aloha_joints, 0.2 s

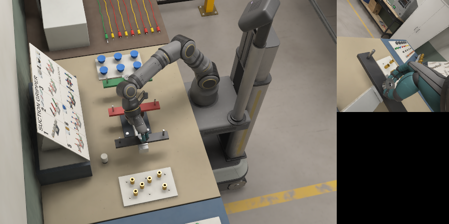R joints 4 25 39 77 21 72 -77, 420 281 943, 0 -1 -100, -24 97 -1, 23, tips 12 21 104, 20 57 105, 6 57 105. Torso joints 390. Base. Camera 602 1211 2491, -17 -54 -82, -97 23 5
[0.066, 0.435, 0.680, 1.352, 0.358, 1.261, -1.349, 0.29, 0.012, 0.021, 0.104, 0.020, 0.057, 0.105, 0.006, 0.057, 0.105, 0.390, 0.000, 0.000, 0.000]

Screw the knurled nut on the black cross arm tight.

[0.068, 0.168, 0.612, 1.649, 0.404, 0.897, -0.902, 0.11, 0.014, 0.033, 0.102, 0.019, 0.052, 0.104, 0.005, 0.051, 0.103, 0.390, 0.000, 0.000, 0.000]
